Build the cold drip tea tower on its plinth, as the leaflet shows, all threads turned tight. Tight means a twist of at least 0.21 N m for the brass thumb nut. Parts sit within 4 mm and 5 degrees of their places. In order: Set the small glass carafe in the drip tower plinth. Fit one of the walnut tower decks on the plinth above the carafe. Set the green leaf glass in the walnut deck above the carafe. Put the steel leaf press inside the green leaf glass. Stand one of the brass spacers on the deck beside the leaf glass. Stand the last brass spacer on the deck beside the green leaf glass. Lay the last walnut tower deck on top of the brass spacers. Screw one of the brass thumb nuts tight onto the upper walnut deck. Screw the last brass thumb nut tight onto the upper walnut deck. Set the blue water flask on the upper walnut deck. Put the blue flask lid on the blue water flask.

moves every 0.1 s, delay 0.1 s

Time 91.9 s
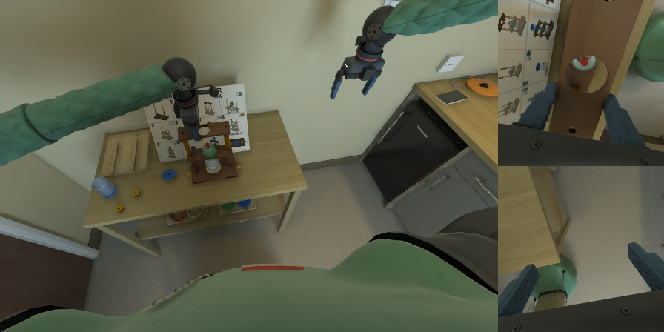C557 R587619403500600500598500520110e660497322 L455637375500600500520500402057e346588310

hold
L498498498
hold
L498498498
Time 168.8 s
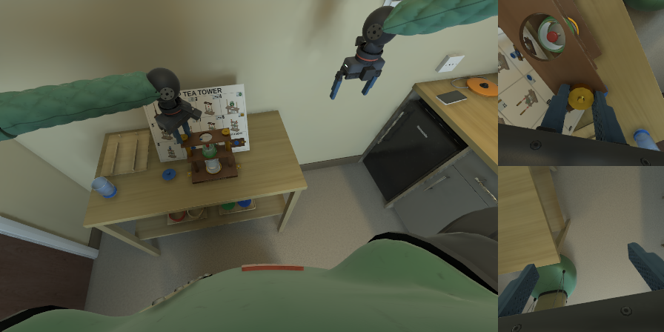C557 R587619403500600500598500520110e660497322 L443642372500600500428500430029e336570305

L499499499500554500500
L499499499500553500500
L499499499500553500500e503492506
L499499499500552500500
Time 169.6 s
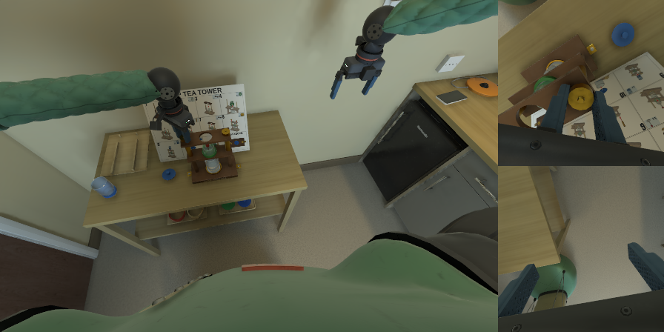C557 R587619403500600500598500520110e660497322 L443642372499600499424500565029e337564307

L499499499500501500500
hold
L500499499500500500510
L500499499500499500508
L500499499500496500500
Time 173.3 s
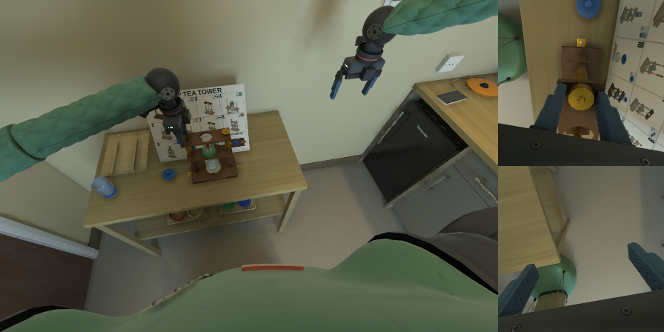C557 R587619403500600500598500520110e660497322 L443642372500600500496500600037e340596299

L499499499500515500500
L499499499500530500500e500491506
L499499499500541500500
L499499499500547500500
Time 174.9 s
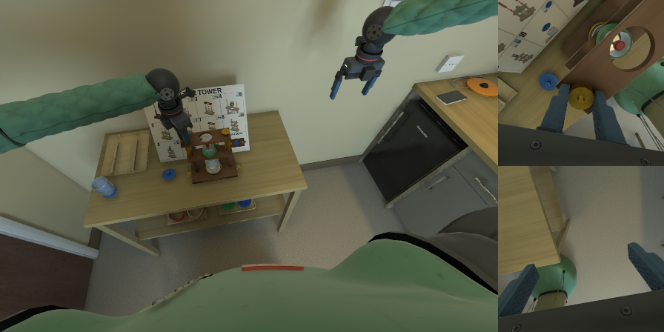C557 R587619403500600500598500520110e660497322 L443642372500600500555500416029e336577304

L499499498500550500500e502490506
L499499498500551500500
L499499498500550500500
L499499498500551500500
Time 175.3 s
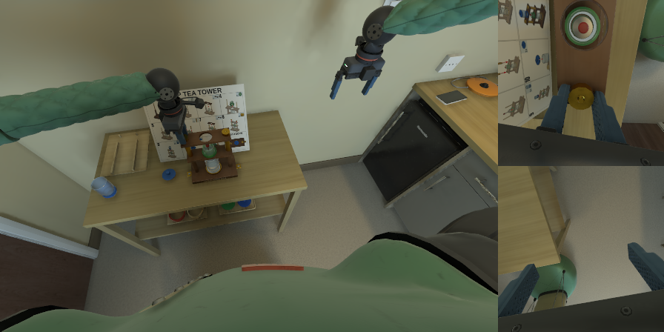C557 R587619403500600500598500520110e660497322 L443642372501600500481500402029e336573304

L499499498500551500500e504492507
L499499498500550500500
L499499498500550500500
L499499498500550500500e504494506
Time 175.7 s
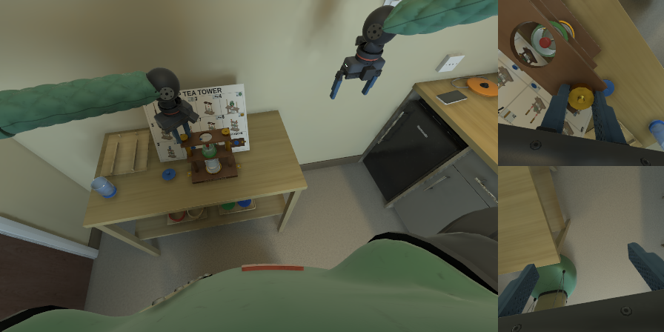C557 R587619403500600500598500520110e660497322 L443642372500600499418500443029e336569306

L499499498500544500500
L499499498500535500500
L499499498500527500500
L499499498500520500500
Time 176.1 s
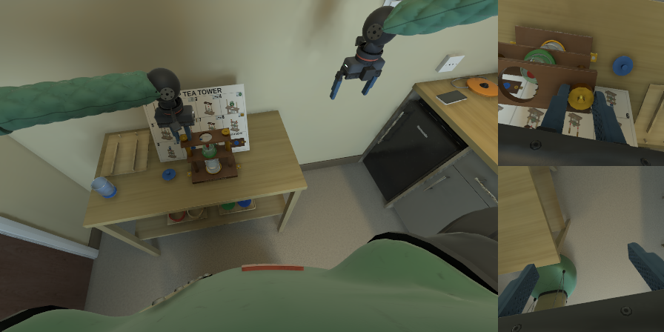C557 R587619403500600500598500520110e660497322 L443642372500600499400500500029e336567306

L499499499500513500500e503496505
L499499499500508500500
L499499499500504500500
hold
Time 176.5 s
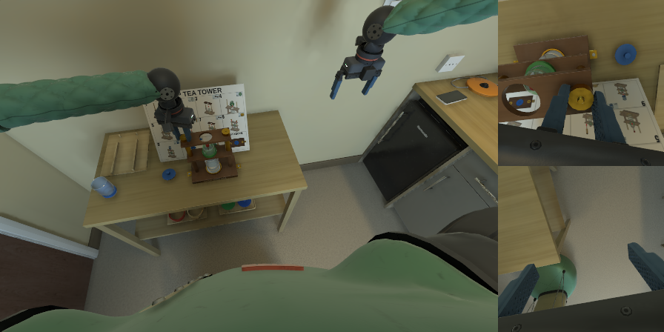C557 R587619403500600500598500520110e660497322 L443642372500600499402500518028e336565307

hold
L499499499501506500500
L499499499501512500500
L499499499500513500500
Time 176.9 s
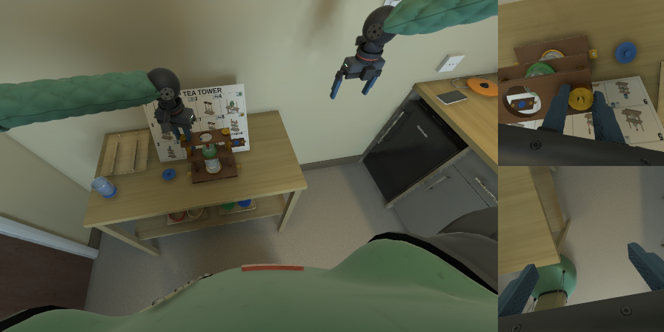C557 R587619403500600500598500520110e660497322 L443642372500600500403500525027e336565307

L499499499500514500500
L499499499500514500500
L499499499500513500500
L499499499500509500500
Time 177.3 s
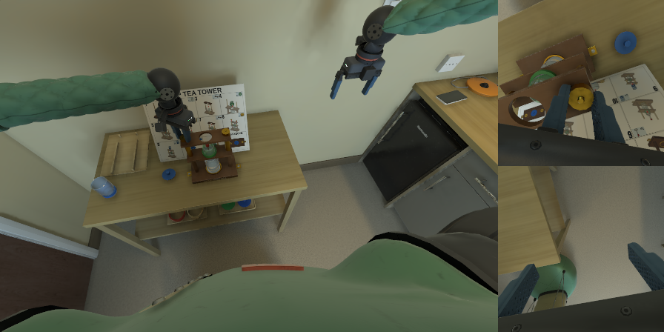C557 R587619403500600500598500520110e660497322 L443642372500600500410500544027e336564307

hold
hold
L499499498500501500516
hold
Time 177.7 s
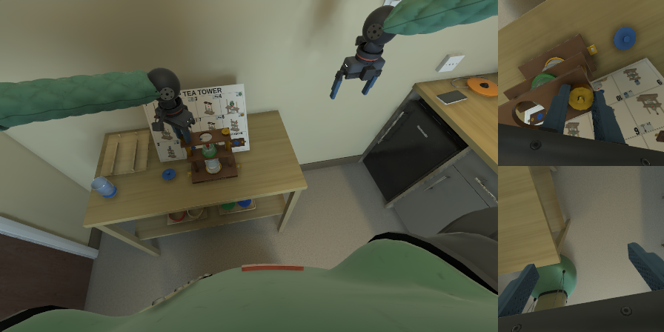C557 R587619403500600500598500520110e660497322 L443642372500600499412500548027e336564307

hold
L500498499
hold
hold
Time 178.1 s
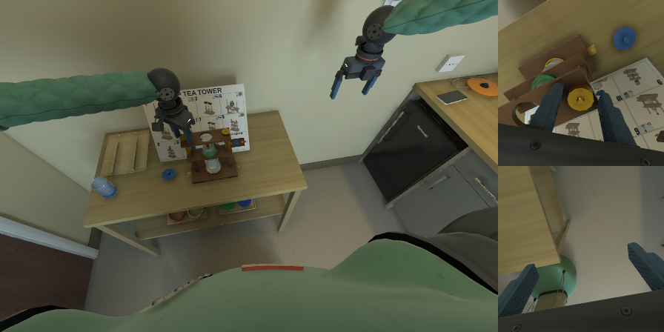C557 R587619403500600500598500520110e660497322 L443642372500600499413500549043e337564307

hold
L499488499
L498478498
L494477497500499500500
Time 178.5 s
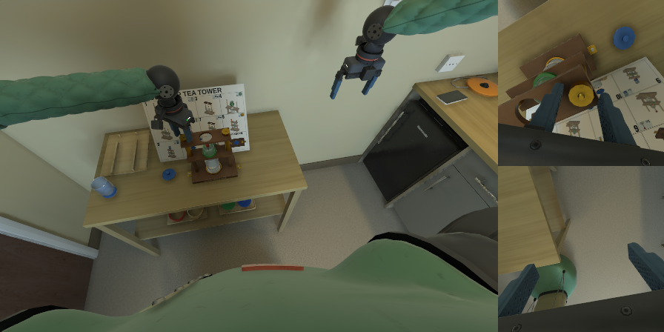C557 R587619403500600500598500520110e660497322 L443638372500600500413500549043e336562307

L488484495500497500500
L479496492500493500500
L469507490500490500500e484501479
L460515488500488500500e481505472
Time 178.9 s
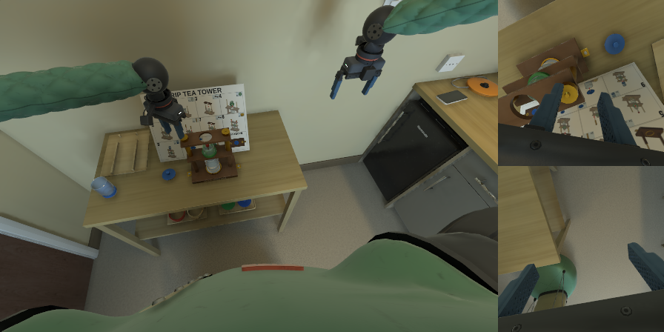C557 R587619403500600500598500520110e660497322 L434636369500600499408500540043e330561299

L454519486500485500500e478506466
L451521484500484500500
L452520484501485500535
L453520485501486500500
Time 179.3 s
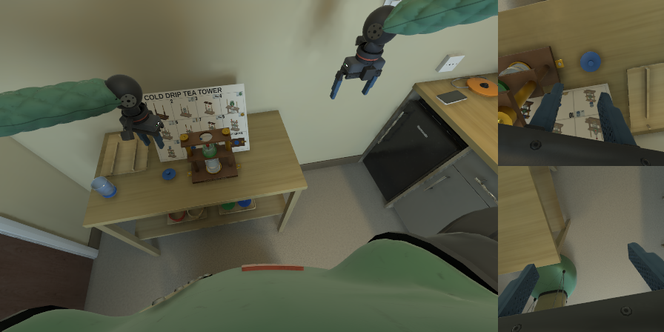C557 R588619403500600500598500520110e660497322 L413645363500600500402500518043e320563281

L453520485500485500500
L452520485500485500500e487502467
L453520485500486500500e489499470
L451521485500485500500
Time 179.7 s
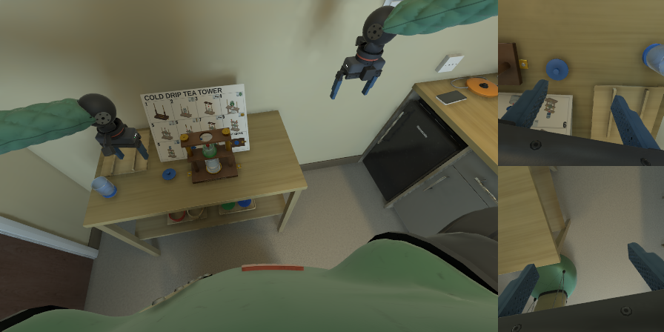C557 R588619403500600500598500520110e660497322 L392655357500600500400500495078e313564264

L453521485500485500500
L453520485500485501500
L453519485500485501500
L455519485500486500500
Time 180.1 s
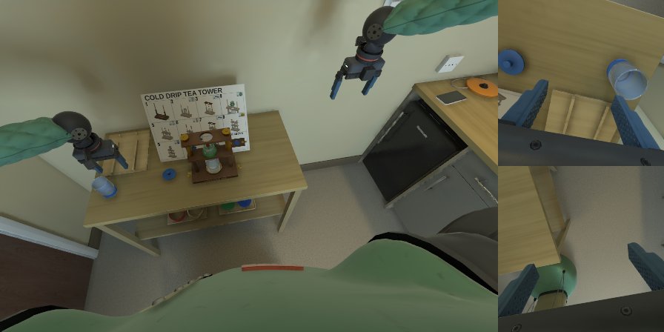C557 R588619403500600500598500520110e660497323 L371664351500600500404500472078e310564249

L457518486500486500500
L466514489501489500500
L477509493501493501500
L489504496500496501500
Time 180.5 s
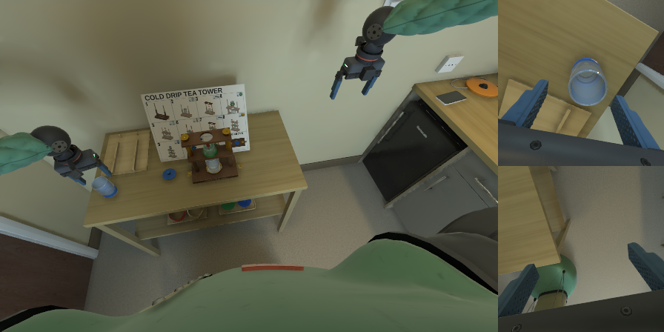C557 R588619404500600500598500520110e661497323 L356671346500600500410500457078e308564241

hold
hold
L501498499
hold
hold
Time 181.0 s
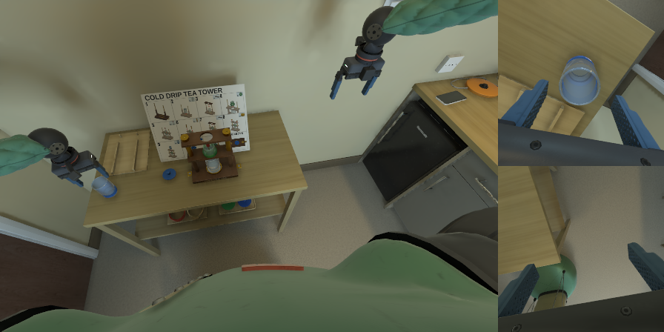C557 R588619404500600500598500520110e660497323 L355672346500600500410500455078e308564240

L501498500
L502498500
Le501498509
hold
hold
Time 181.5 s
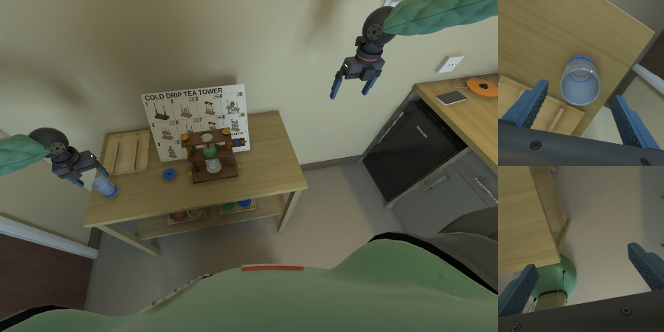C557 R588619404500600500598500520110e660497323 L356671346500600500410500455078e308563241

hold
L500507500
L499517501
L499524501500501500500
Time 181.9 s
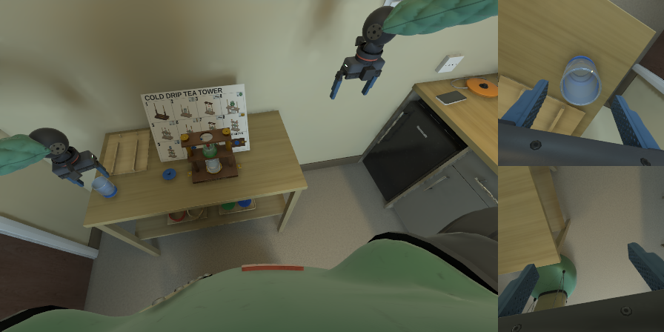C557 R588619404500600500598500520110e660497323 L356674347500600500410500455078e308565243

L500526500
L500521500
L501513499
L500506499
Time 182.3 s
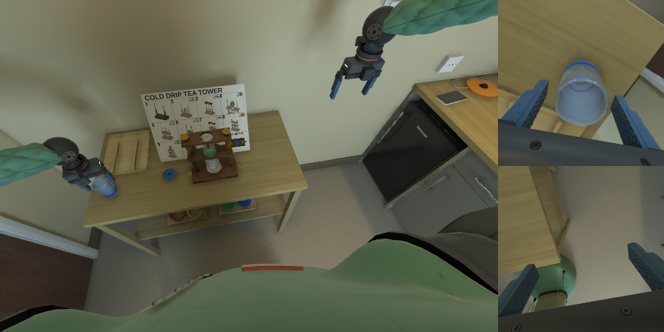C557 R588619404500600500598500520110e660497323 L356684347500600500410500456078e310568245

L500502499
hold
hold
L501498499500500500460
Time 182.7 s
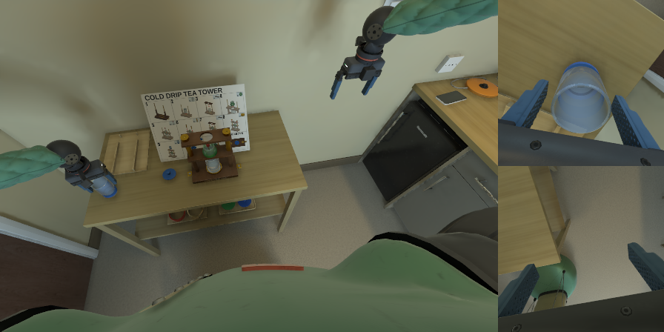C557 R588619404500600500598500520110e660497323 L355686347500600500410500456078e310569246

L501498499500500500460
L500498499500500500460
L500499499500500500460
L501499499500500500490
L501499499500500500490
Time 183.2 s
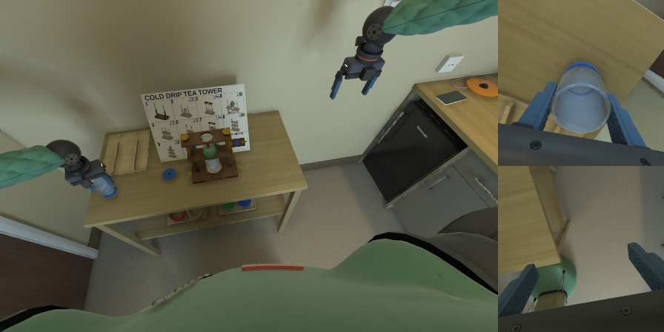C557 R588619404500600500598500520110e660497323 L356686347500600500410500456058e310569246

L501499499500500500490
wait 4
L500488499
L500476499
L500465499
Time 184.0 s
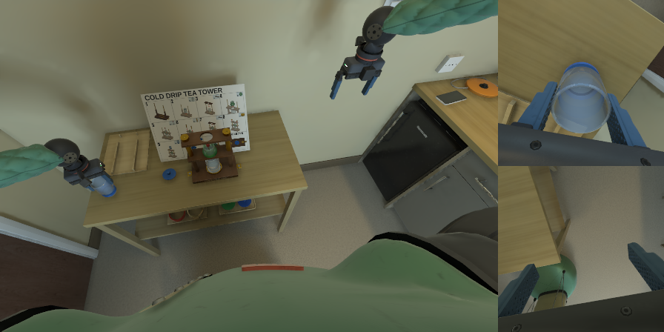C557 R588619403500600500598500520110e660497323 L356681347500600500410500456058e309567244

L501459499
L505456501
L510459502e499490502
L520464505500504500500e501492512
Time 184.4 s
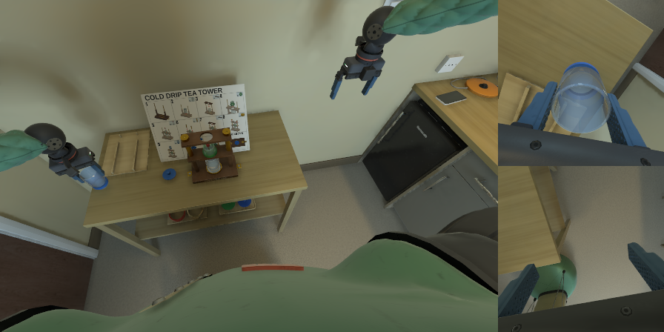C557 R588619404500600500598500520110e660497323 L358663348500600500410500456058e308562240

L529469508500508500500e503497520
L538472510500509500500e504498526
L543473511500509500500
L546473511500510500500
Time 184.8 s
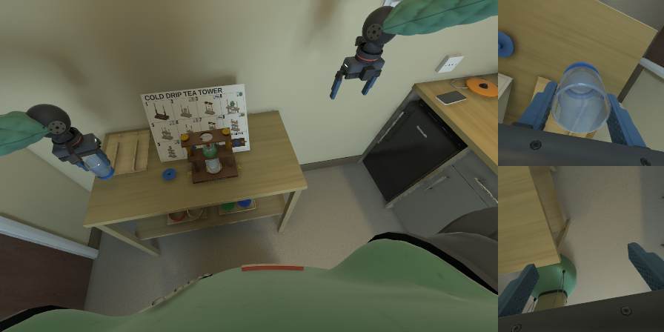C557 R588619404500600500598500520110e660497323 L373651352500600500405500468058e309560248

L544474510500510500500
L545473511500510499500
L545474511500509499500
L545475511500509500500e513496542
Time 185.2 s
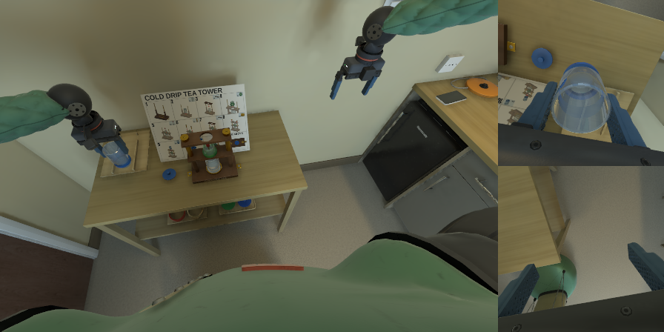C557 R588619403500600500598500520110e660497323 L393640357500600500402500483058e312560262

L545474511500510500500
L545473511500510500500
L544475511500510500500
L545475511500510500500e521494545
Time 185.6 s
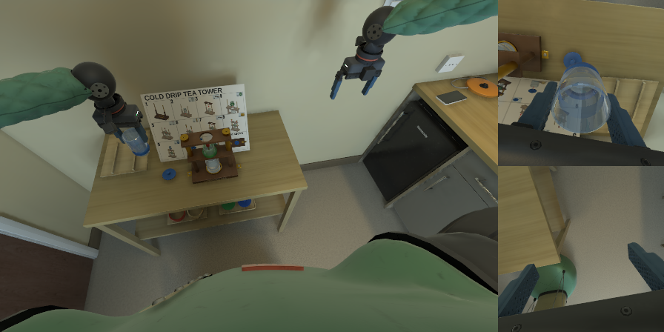C557 R588619403500600500598500520110e660497322 L413629362500600500400500498058e319558279

L545477511500510500500e523493545
L547480512500510499500e527496546
L548484512500510499500
L547490512500509500500
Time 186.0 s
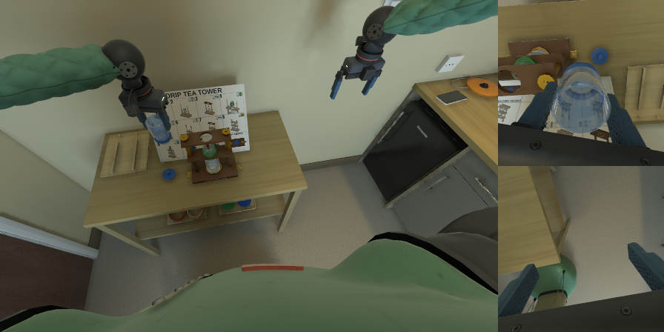C557 R588619403500600500598500520110e660497322 L433621368500600499401500513058e329555298

L549493512500510500500
L547496511501509500500e534502541
L544498510501508499500e535501538
L535502508500507499500
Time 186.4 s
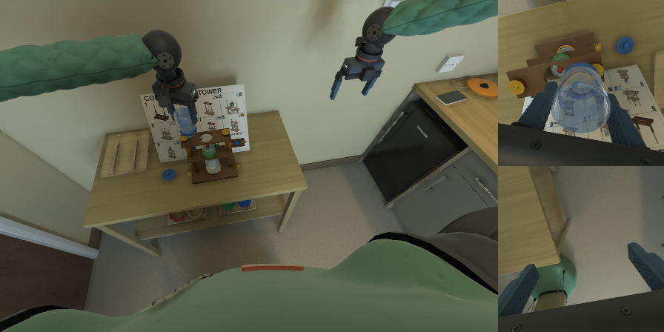C557 R587619403500600500598500520110e660497322 L454620374500600500404500527058e342555315

L523507505500505499500
L512512502501503500500
L504514500
L501509499
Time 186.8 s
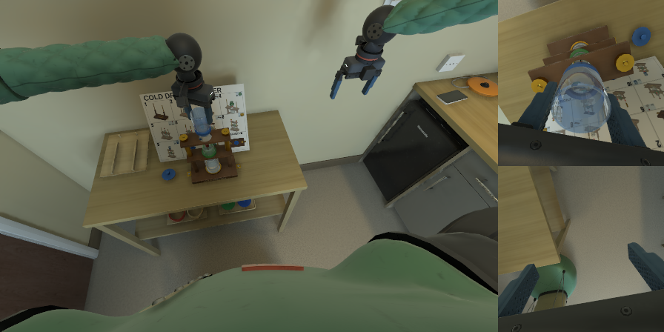C557 R587619403500600500598500520110e659496321 L461625376500600500405500532058e348558320

hold
hold
hold
hold
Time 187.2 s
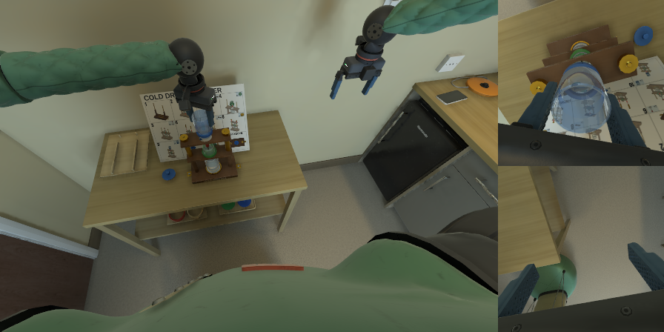C557 R587619403500600500598500520110e660497321 L462626376500600500405500532058e348558320

hold
L497499498
hold
hold
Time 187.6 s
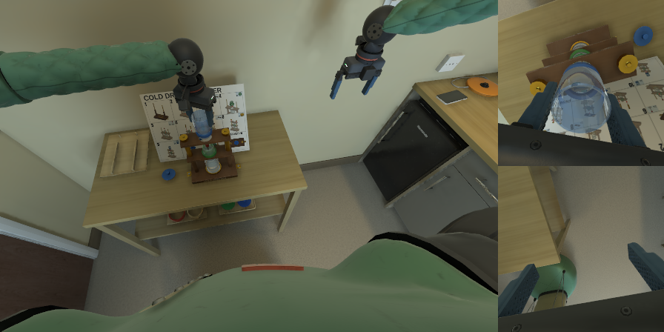C557 R587619403500600500598500520110e660497322 L461626376500600500405500532058e348558320

hold
hold
L499499499
L499501499
L500503499
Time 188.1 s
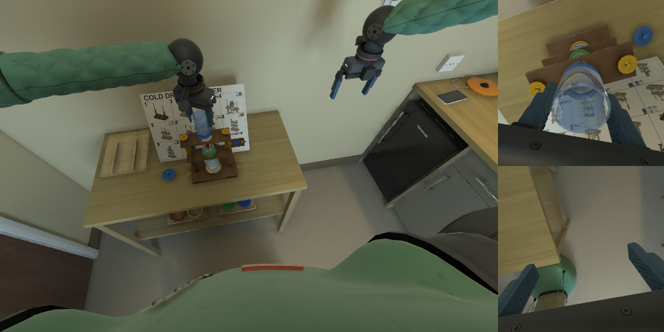C557 R587619403500600500598500520110e660497322 L461626376500600500405500532058e348559320

L500504499
L499504499
L499503498
L499503498
